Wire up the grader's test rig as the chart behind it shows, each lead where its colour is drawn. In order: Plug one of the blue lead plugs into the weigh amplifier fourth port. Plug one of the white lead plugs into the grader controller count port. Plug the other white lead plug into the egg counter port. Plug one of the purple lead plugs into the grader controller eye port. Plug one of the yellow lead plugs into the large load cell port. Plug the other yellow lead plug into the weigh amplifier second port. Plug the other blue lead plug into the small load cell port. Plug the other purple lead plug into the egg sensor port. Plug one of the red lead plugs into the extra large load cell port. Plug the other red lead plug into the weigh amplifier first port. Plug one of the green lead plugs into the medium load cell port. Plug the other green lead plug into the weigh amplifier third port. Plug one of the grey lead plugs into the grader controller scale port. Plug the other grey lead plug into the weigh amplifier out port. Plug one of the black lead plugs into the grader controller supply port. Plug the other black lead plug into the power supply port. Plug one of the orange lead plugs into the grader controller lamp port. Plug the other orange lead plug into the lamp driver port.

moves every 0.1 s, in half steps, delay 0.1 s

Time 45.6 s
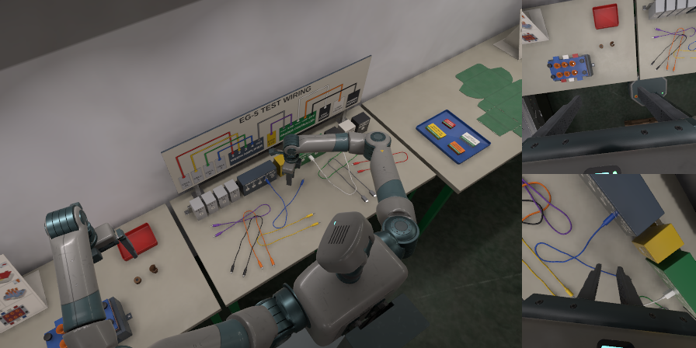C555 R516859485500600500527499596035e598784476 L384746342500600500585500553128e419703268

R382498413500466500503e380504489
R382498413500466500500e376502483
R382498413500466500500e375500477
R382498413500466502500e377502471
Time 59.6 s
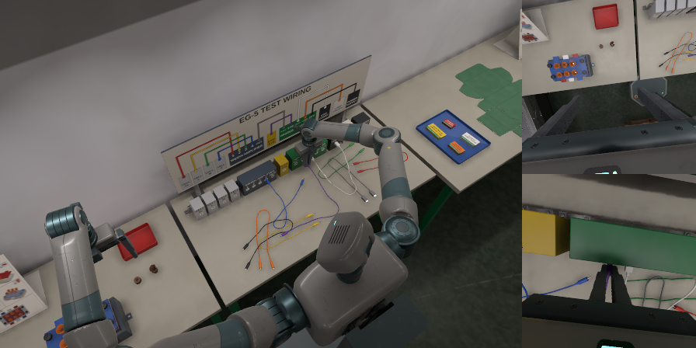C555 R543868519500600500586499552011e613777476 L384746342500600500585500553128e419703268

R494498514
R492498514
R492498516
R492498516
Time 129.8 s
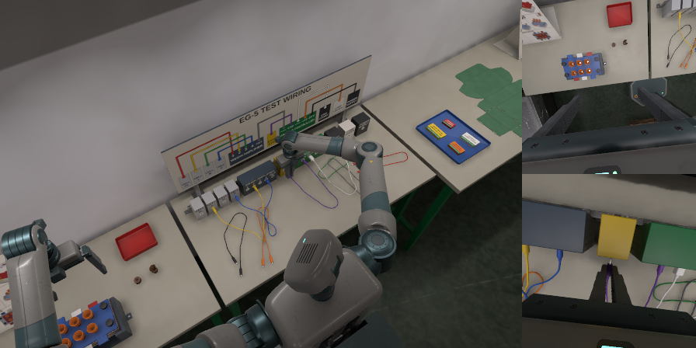C555 R521868502500600500585500553011e595783463 L364746331500600500585500553128e399703257

R500498498
hold
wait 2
R498498504500502500500
R494498510e480496504
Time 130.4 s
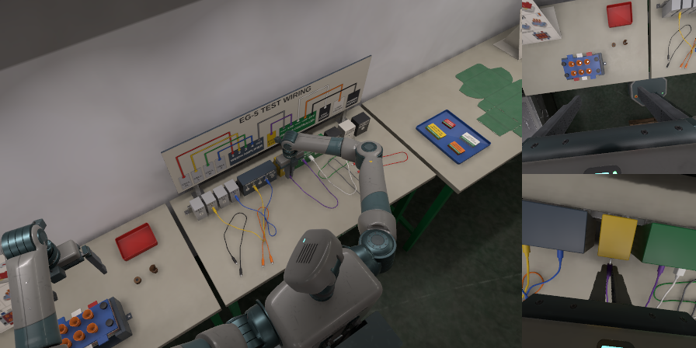C555 R520868502500600500585500553011e595783463 L364746331500600500585500553128e399703257

R492498514
R492498516
R492498516
R492498514
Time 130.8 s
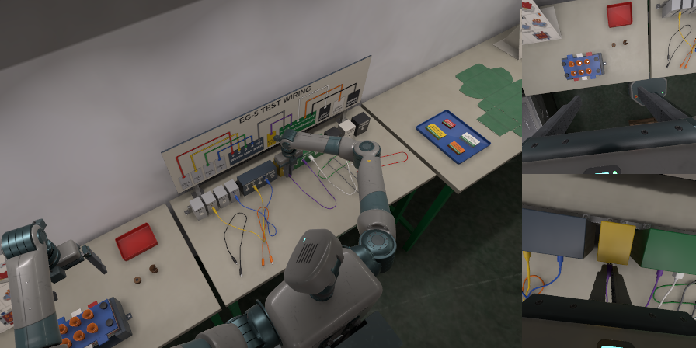C555 R519868504500600500585500552011e592782464 L364746331500600500585500553128e399703257

R494498514
R492498514
R492498516
R492498516
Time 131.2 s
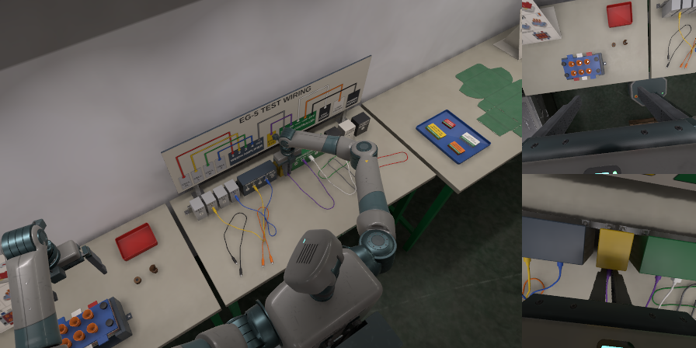C555 R518868506501600499585500552011e589783464 L364746331500600500585500553128e399703257

R490498518
R490498520
R490498518
hold
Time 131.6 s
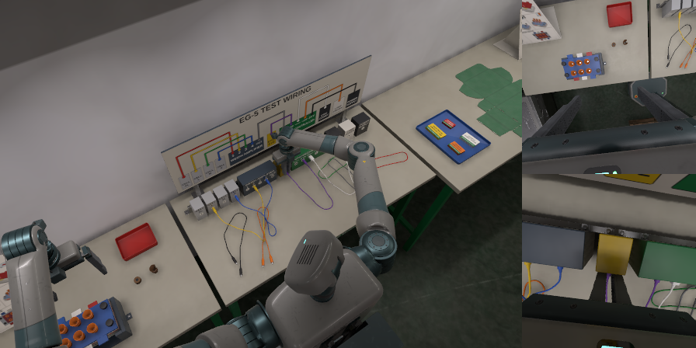C555 R517868507501600498585500552011e587783464 L364746331500600500585500553128e399703257

hold
hold
hold
R498498506
R502498498
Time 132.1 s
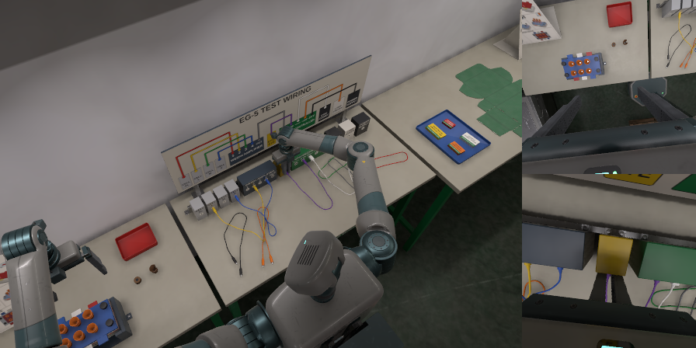C555 R517868507501600498585500552011e586783464 L364746330500600500585500553128e399703257

R502498496
R502498496
R502498496502500502500
hold
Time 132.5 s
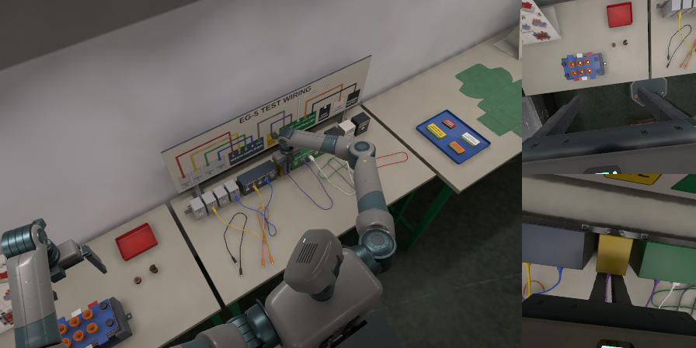C555 R517868507501600500585500552011e588783464 L364746331500600500585500553128e399703257

hold
hold
R502498498500500500511
hold
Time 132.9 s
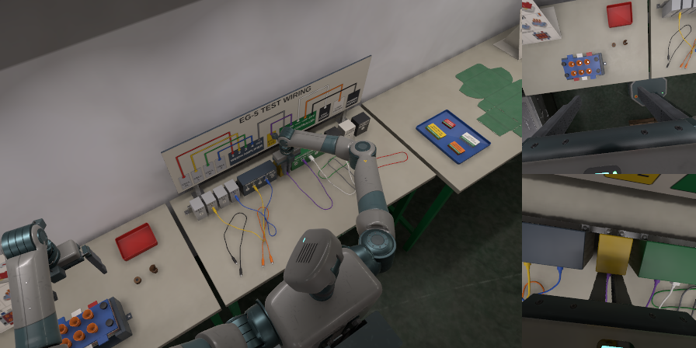C555 R517868507500600500586500552015e589783464 L364746331500600500585500553128e399703257

hold
R502498498
hold
hold
R506478492
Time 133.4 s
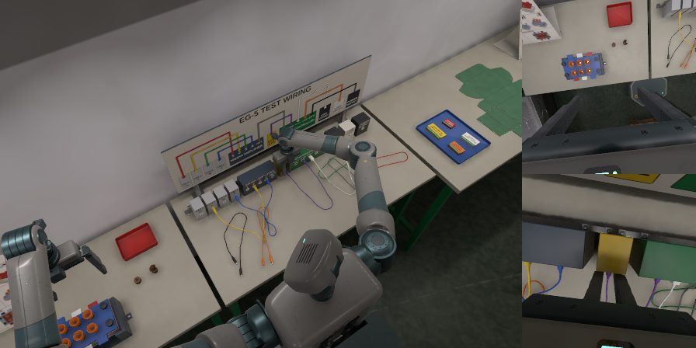C555 R517868507500600500586500552022e589783464 L364746331500600500585500553128e399703257

R512458484
R535444463500496500500e552470497
R561450445500490500503e580468492
R595464454500478500500
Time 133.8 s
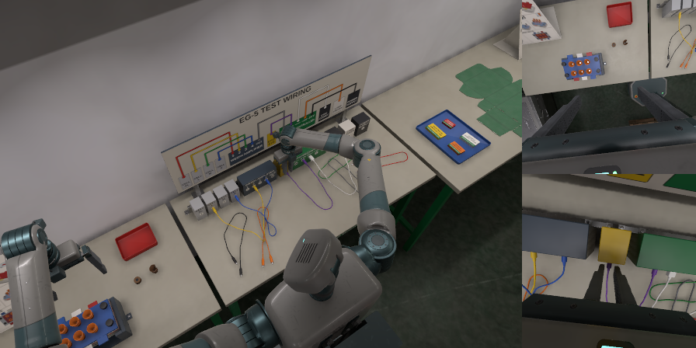C555 R521861502500600501585499553025e596779464 L364746331500600500585500553128e399703257

R619480477498466500500
R634492501498456500500
R638498515498452500505
R640500521498450500500
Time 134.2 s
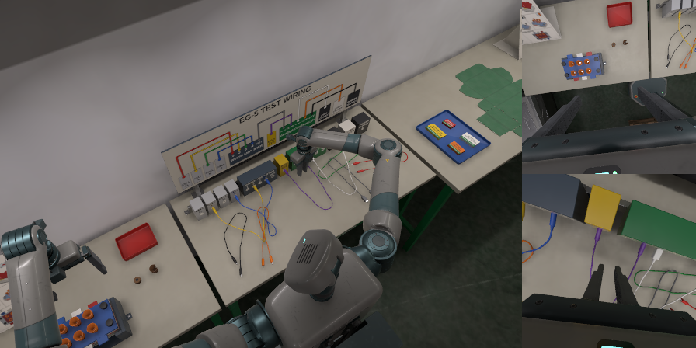C555 R541859501500600501571499570030e615777459 L364746331500600500585500553128e399703257

R639500523498450500500e587488466
R639498523500448500500
R637496523500448500505
R637498523500448500500
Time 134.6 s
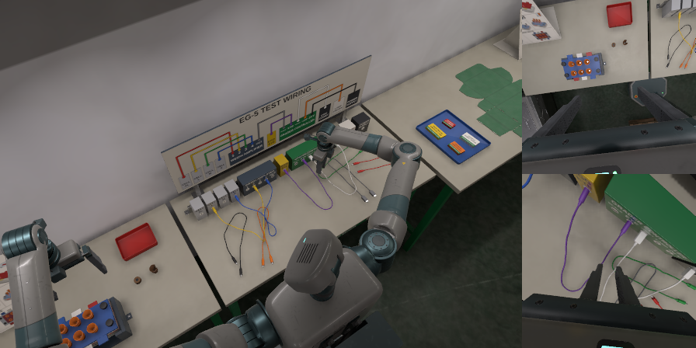C555 R564859505500600500548500588035e630775453 L364746331500600500585500553128e399703257

R637498523500448500503 L502498498
R637498525500448500500
R637498525502448498500
R637498525502450498500
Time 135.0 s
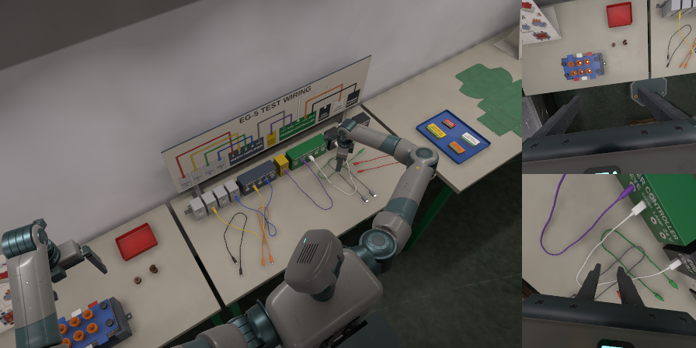C555 R586859509499600500520500598038e641774446 L364746331500600500585500553128e399703257

R635500523502448498505
R628512521500448500500e537492471
R614526519500446500500
R584540514500454500500
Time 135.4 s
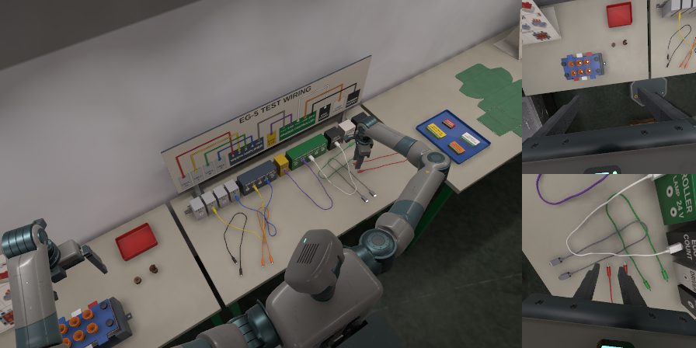C555 R608861512500600500491500600043e648773440 L364746331500600500585500553128e399703257

R550546507500462500500
R524534503
R508518500502488498500
hold
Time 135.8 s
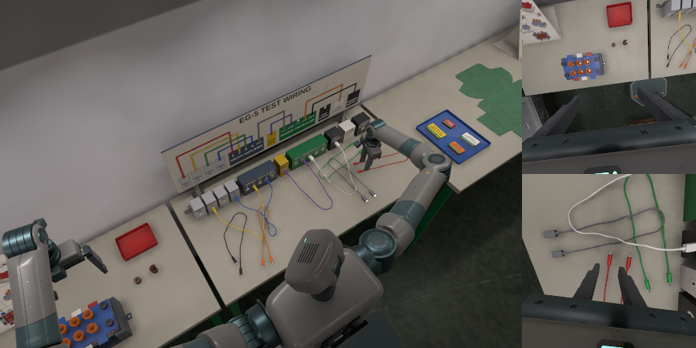C555 R614867514500600499474500597043e649774440 L364746331500600500585500553128e399703257

hold
hold
hold
R492516496500502500483
R486534494500502500476
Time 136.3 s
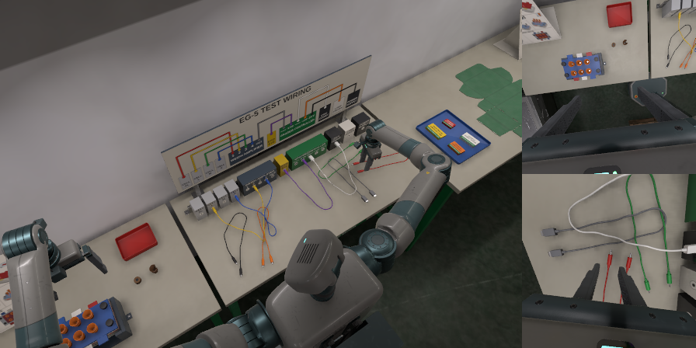C555 R614867514500600500474500596043e649775440 L364746331500600500585500553128e399703257

R484548492
R486548494
R492542496
R498532496
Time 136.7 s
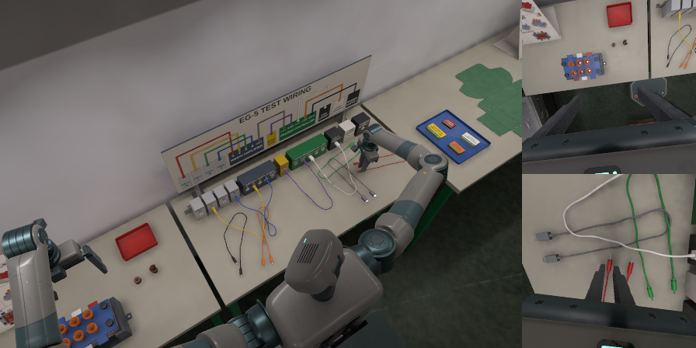C555 R611875513500600500474500597019e646777441 L364746331500600500585500553128e399703257

R500520498
hold
hold
hold
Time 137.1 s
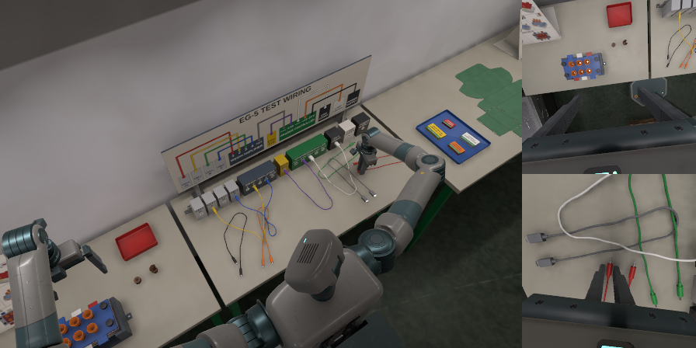C555 R611879513500600500474500597019e646778442 L364746331500600500585500553128e399703257

hold
hold
hold
R498496498
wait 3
R500498498500500500482
hold
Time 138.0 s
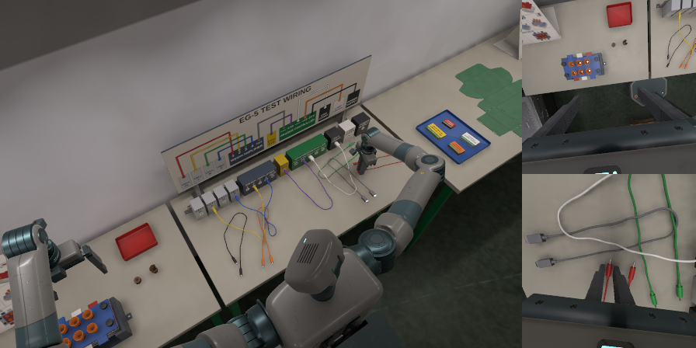C555 R611878513500600500474500597011e646778442 L364746331500600500585500553128e399703257

hold
hold
R500494498
R500472498500504500500
R502444498500512500500
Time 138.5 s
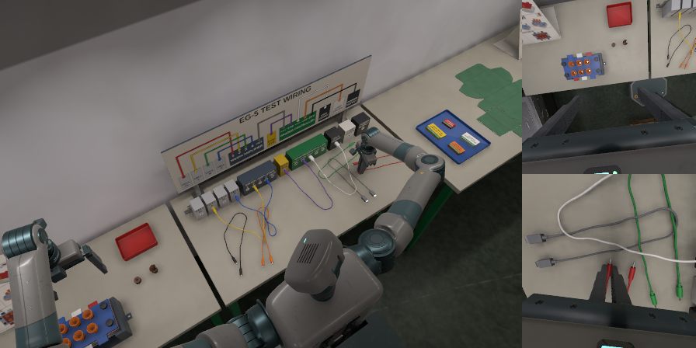C555 R611877513500600500475500597011e646778442 L364746331500600500585500553128e399703257

R502406498502532502500
R502376496502550502500
R504352496506568506500
R508340496510576510500
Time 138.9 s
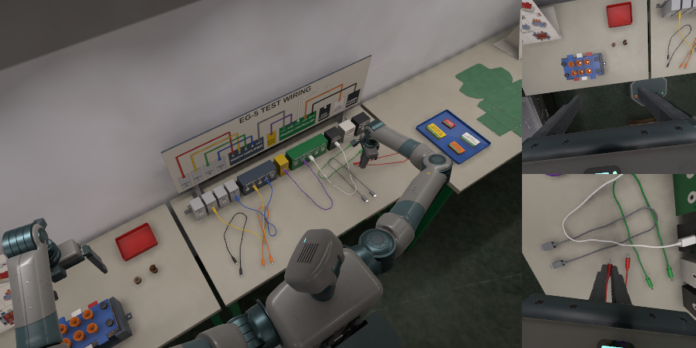C555 R611860513499600502498498600011e651773438 L364746331500600500585500553128e399703257

R512332496514582514500
R514326496516582518500
R514324496515582522500
R514322496515578526500
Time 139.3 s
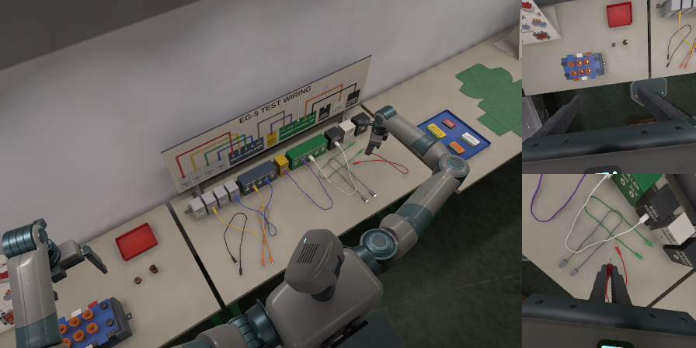C555 R613832513493599513544492590011e659767430 L364746331500600500585500553128e399703257

R512322496515570528500
R512322498515562528500
R510322498515550528500
R508320498517540526500
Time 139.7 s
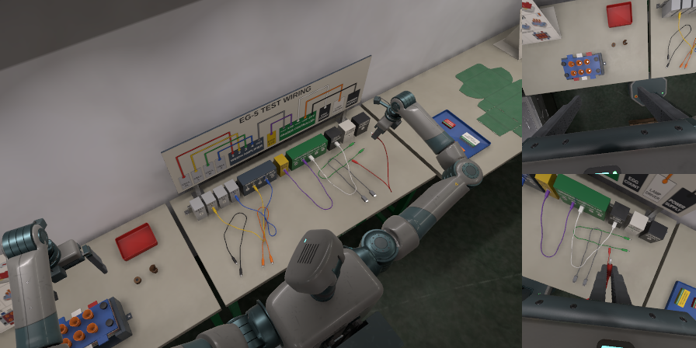C555 R615803513484595526575494566011e664763424 L364746331500600500585500553128e399703257

R506320500519530526500
R506320500521524525500
R506320502523516525500
R504318502525510523500e488474514 Le500500502
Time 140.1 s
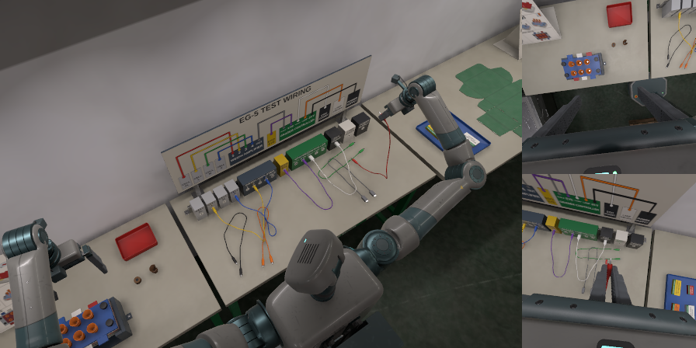C555 R616773513476589539584499554011e664761424 L364746331500600500585500553128e399703257

R502318502528504521500
R502312502530502519500
R502302500532500519500
R500314496532500517500
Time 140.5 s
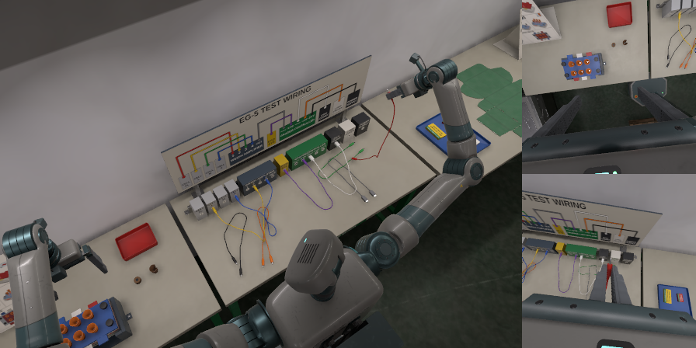C555 R617744514467578553585501552011e661755427 L364746331500600500585500553128e399703257

R488326486530500517500
R473344469526500515500
R447390443520502510500e488470506
R426438418512500506500
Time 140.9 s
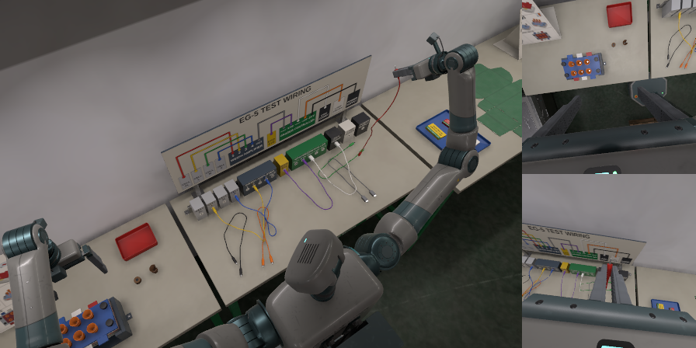C555 R613718510461567564585500552011e656748431 L364746331500600500585500553128e399703257

R412478404
R406498396
R404508396
R402512396
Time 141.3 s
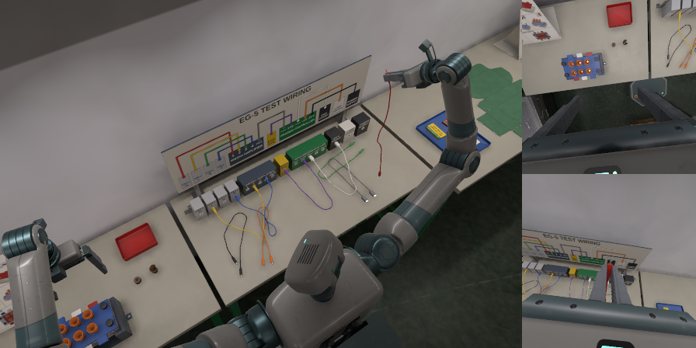C555 R598715495461564566586499552011e657748430 L364746331500600500585500553128e399703257

R402512396
R402510396e484478512
R404512394
R404510394
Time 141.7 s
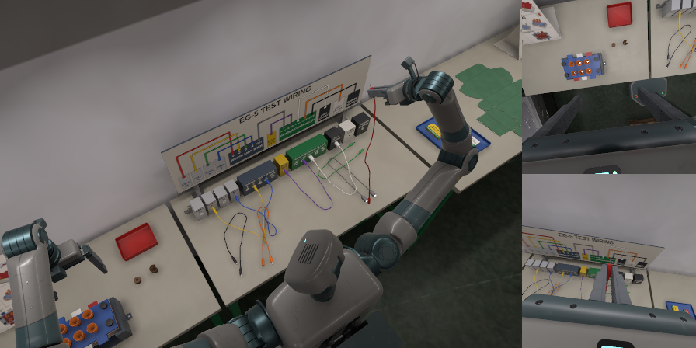C555 R582717478461564566586499552011e655745432 L364746331500600500585500553128e399703257

R404512396
R404514398e459450521
R408526402496500500500e464446513
R416538406494500498500
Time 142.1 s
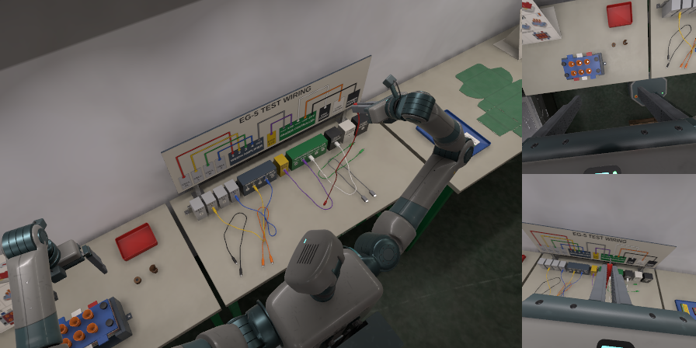C555 R566719462461564566586499552011e648737435 L364746331500600500585500553128e399703257

R426556414490498496500e470456507
R438570425488498494500e476464505
R451584439486498494500e482478504
R461588449484498492500e484490510
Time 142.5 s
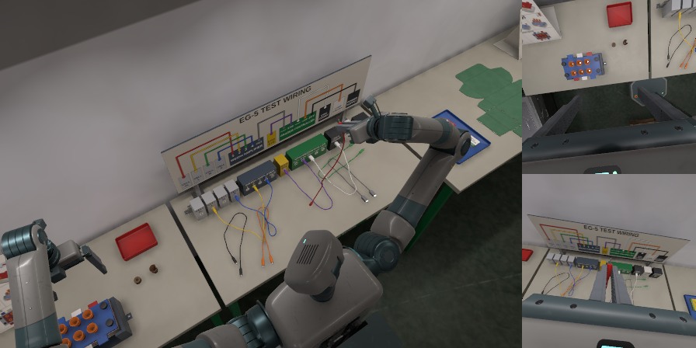C555 R555729449463568563586499552011e644730436 L364746331500600500585500553128e399703257

R471584459484498492500
R479570467486500494500
R486546480492500496500
hold
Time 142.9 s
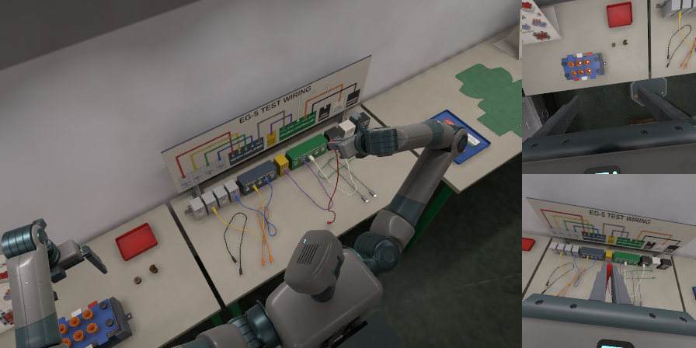C555 R550742444465574558586500552011e642730438 L364746331500600500585500553128e399703257

R500506494
hold
hold
hold
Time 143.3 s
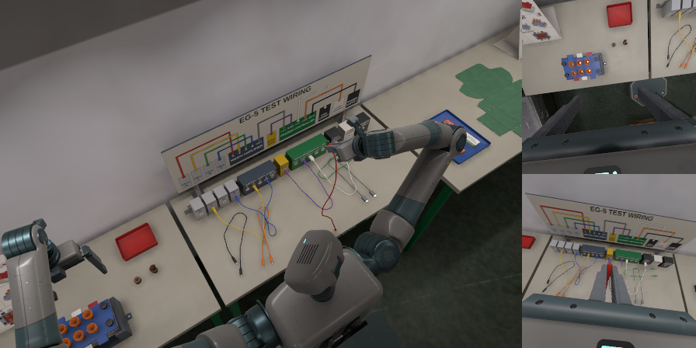C555 R550743444465574557585500552011e641730438 L364746331500600500585500553128e399703257

hold
hold
R504500498
hold
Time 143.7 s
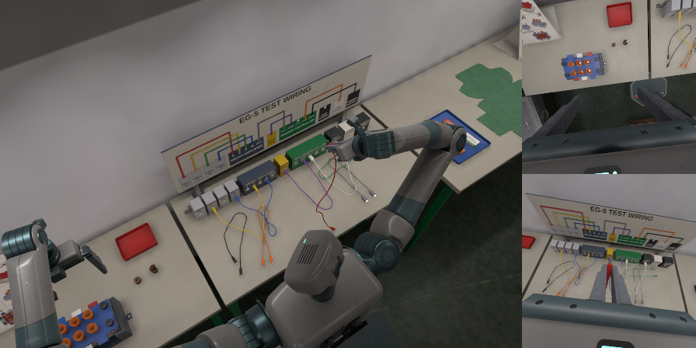C555 R550743444465574557585500552011e641730438 L364746331500600500585500553128e399703257

hold
hold
hold
hold
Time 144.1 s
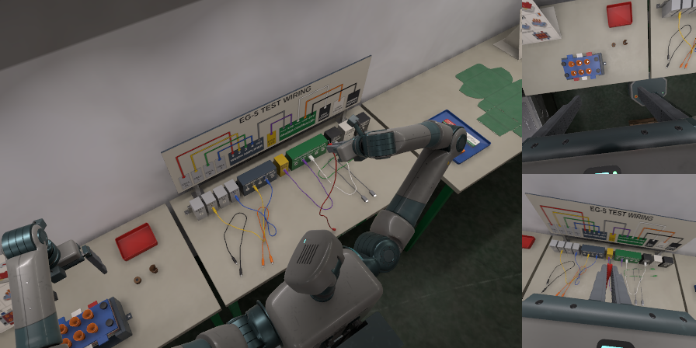C555 R550743444465574557585500552011e642730438 L364746331500600500585500553128e399703257

hold
R502498498
hold
hold
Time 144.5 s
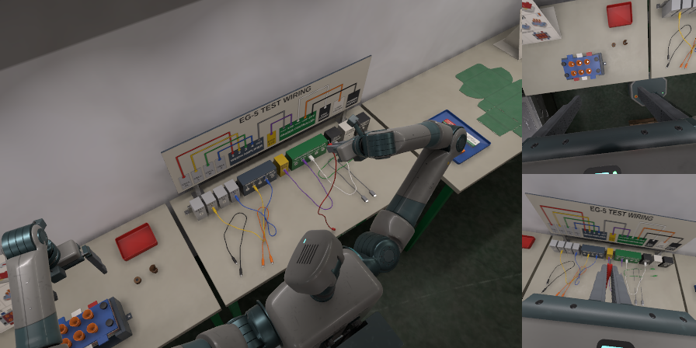C555 R550743444465574557585500552011e642730438 L364746331500600500585500553128e399703257

hold
R480504504498500500500
R452508511
R413516522496500498500
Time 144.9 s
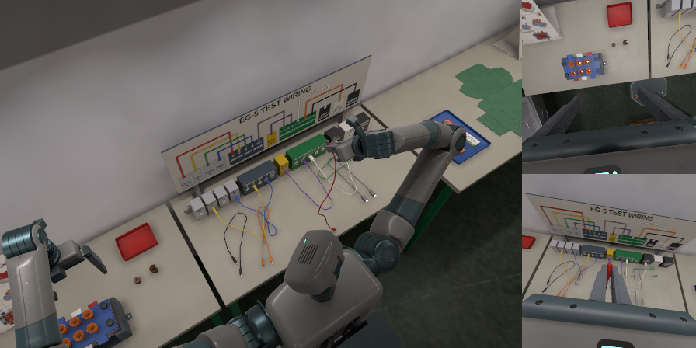C555 R548743444466575557585500552011e639729440 L364746331500600500585500553128e399703257

R383522529494500496500
R361530533492500496500
R351534533492500496500e363470553
R347542526490500496500e357478549
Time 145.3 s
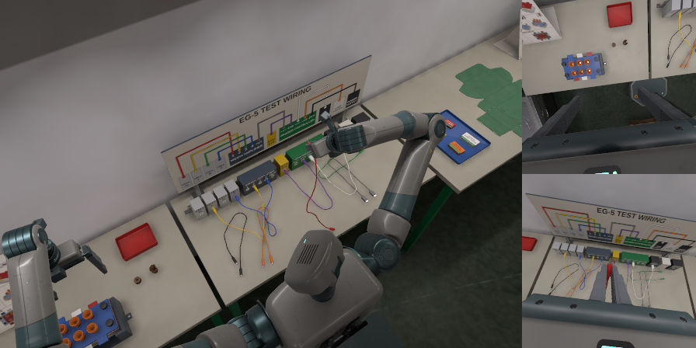C555 R527748450468578553586500552011e620724448 L364746331500600500585500553128e399703257

R350550516490500494500e353484543
R352564505488498494500e349494536
R356574493486498492500
R362586481484500492500
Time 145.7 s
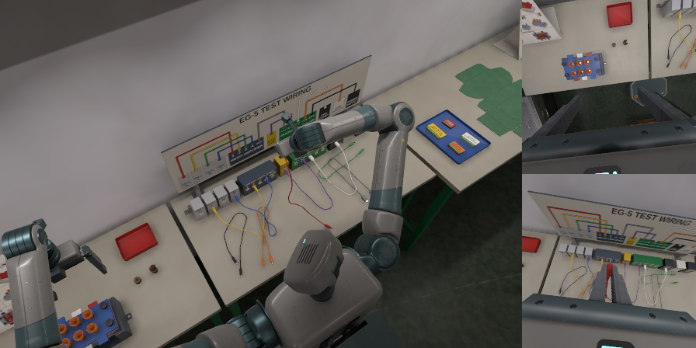C555 R502757452472583548586499552011e595722455 L364746331500600500585500553128e399703257

R369594469482500492500
R375602459480500490500
R381606453480498490500
R385608451480498490500e362544501
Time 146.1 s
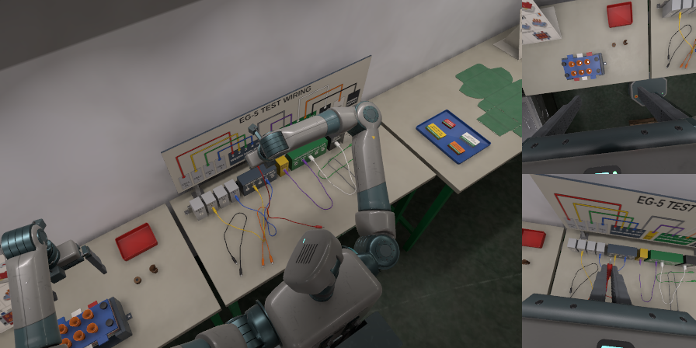C555 R480774447478590538586499552011e571726458 L364746331500600500585500553128e399703257

R389612453480500490500
R393616455478500489500
R399622460478500487500
R405628462478500487500
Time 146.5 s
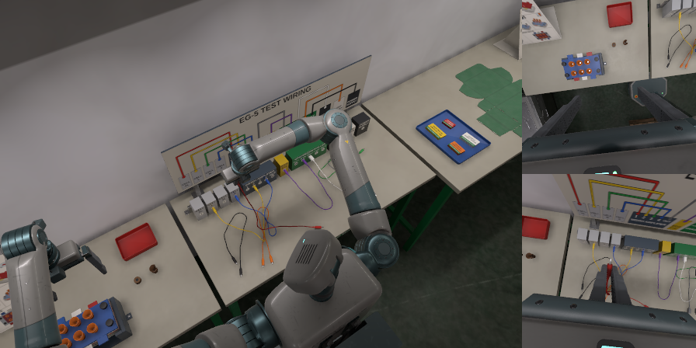C555 R461793440484595527586499552011e549735457 L364746331500600500585500553128e399703257

R411632466478500487500
R417638468478500489500e400590478
R421640472476500489500
R425642476478498489500
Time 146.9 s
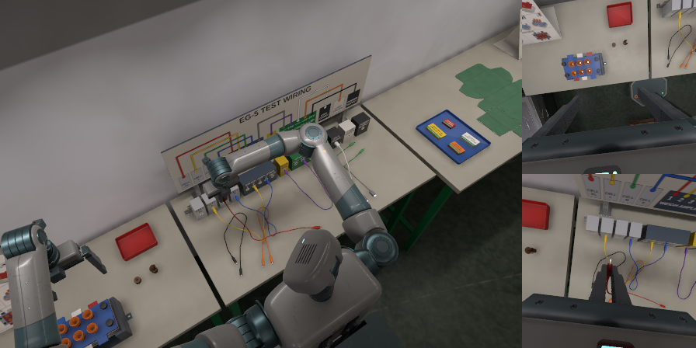C555 R446816434492599515586499552011e532750454 L364746331500600500585500553128e399703257

R428642480478500489500
R432640488482500490500
R434638496484500492500
R440632513e431588450
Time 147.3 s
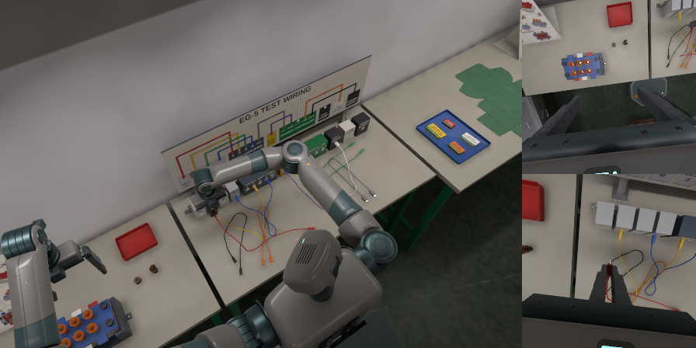C555 R434839432499600503585499552011e519766447 L364746331500600500585500553128e399703257

R445626527494500498500e443576451
R453616539
R461604545
R471584543
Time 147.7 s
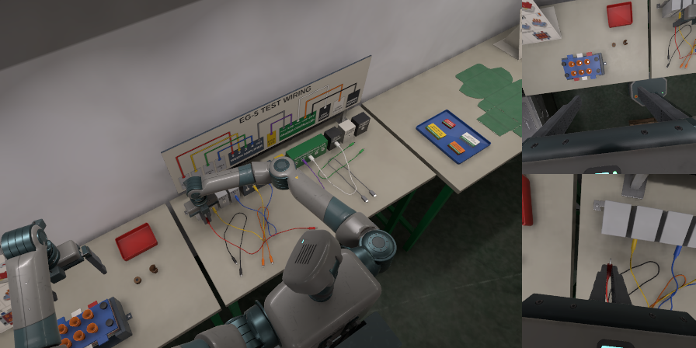C555 R425859437501600499585499552011e509779439 L364746331500600500585500553128e400703257

R479566538
R489540526
hold
hold
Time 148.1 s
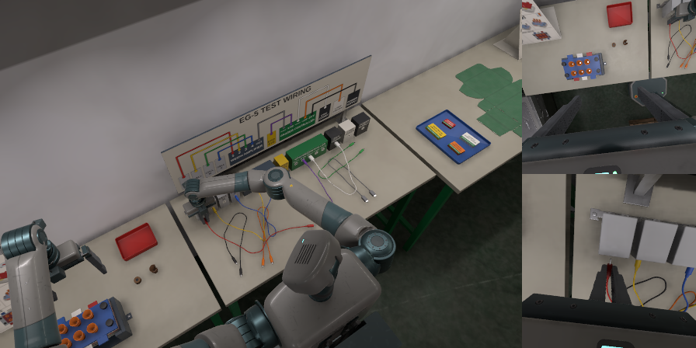C555 R422868442501600500585500552011e506784435 L364746331500600500585500553128e400703257

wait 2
R502498500
hold
R498496506
R496496512
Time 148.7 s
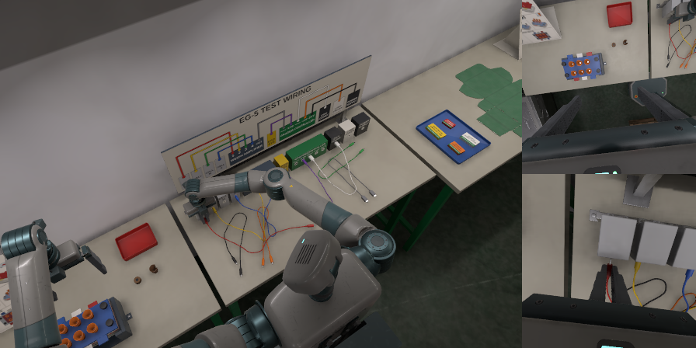C555 R422868442500600500585500552011e506784435 L364746331500600500585500553128e400703257

R494496514
R494498514
R494498514
R494496514
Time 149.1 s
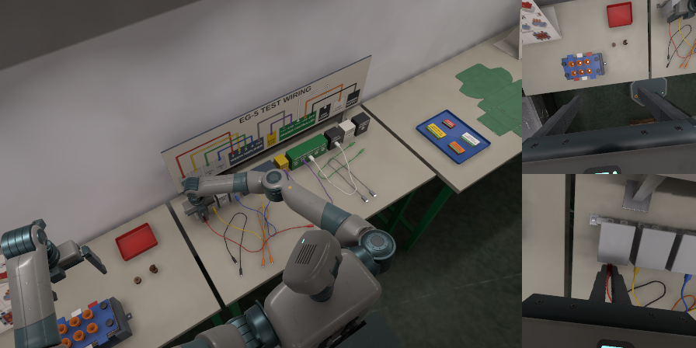C555 R421868444500600500585500552011e504785433 L364746331500600500585500553128e400703257

R494496514
R494498514
R492498516
R492498516
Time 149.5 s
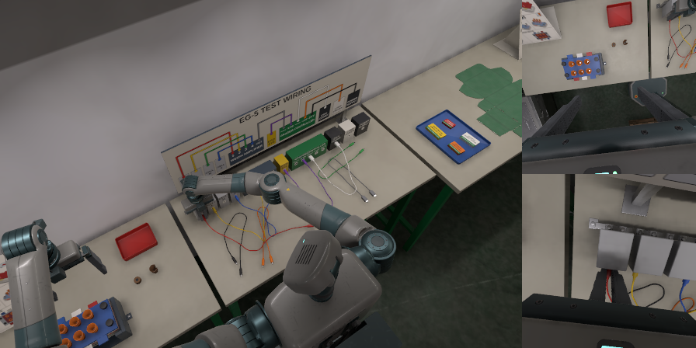C555 R419868446501600499586500552011e501785430 L364746331500600500585500553128e400703257

R492498518
R490498520
R492498518
hold
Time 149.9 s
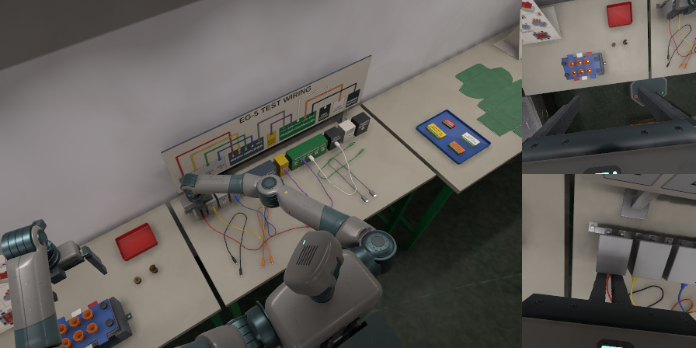C555 R419868448502600499585499552011e499785427 L364746331500600500585500553128e399703257

hold
hold
R498498506
R502498500
